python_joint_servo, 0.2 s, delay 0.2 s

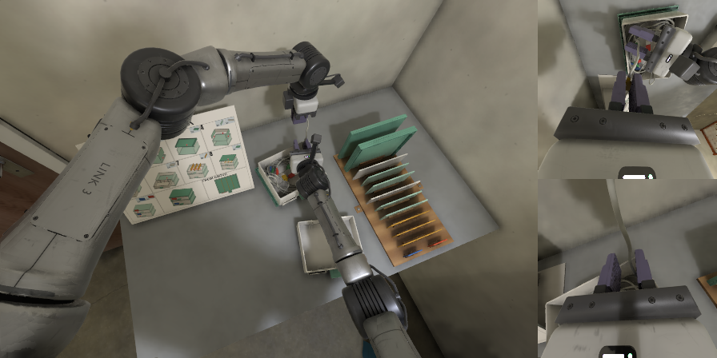R joints 31 -2 -41 57 -26 -16 -133, 667 46 100, 87 38 -32, 40 -91 0, 25. L joints 90 6 -119 50 110 -69 -21, 668 69 241, 0 0 -100, -87 -49 0, 10. Torso joints 577. Base. Head 17 66. Camera 217 18 803, 39 12 -91, 30 -95 0
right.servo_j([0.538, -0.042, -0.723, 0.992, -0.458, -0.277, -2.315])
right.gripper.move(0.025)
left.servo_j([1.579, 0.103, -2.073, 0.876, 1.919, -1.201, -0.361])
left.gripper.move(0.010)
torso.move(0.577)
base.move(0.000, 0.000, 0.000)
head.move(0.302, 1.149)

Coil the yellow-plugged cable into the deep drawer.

right.servo_j([0.467, 0.036, -0.753, 1.197, -0.378, -0.378, -2.376])
right.gripper.move(0.065)
left.servo_j([1.580, 0.104, -2.073, 0.877, 1.919, -1.201, -0.361])
left.gripper.move(0.000)
